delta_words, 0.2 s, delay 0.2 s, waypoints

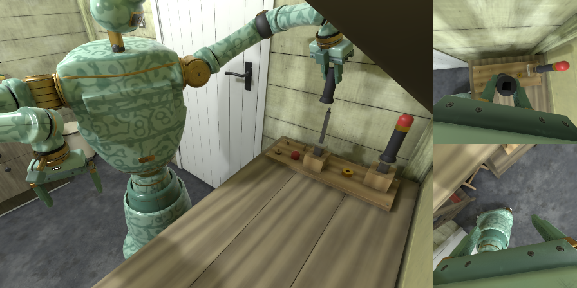R -395 425 432, 0 100 0, -92 0 -39, 110. L 362 222 715, 37 90 22, 49 1 -87, 32. Base. Camera 1354, -2 54 84, 100 4 0

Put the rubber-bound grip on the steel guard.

R right 0 tipaway 0 L right 4 down 5 near 25 ccw 10 close 11 B500500500
